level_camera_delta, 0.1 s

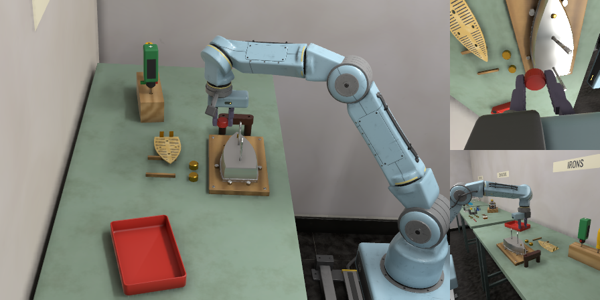R 42 1015 1631, 1 100 1, 100 -1 2, 29. Base. Camera 1165, 3 56 83, 100 -6 0

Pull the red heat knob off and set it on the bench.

R467500451500500500471
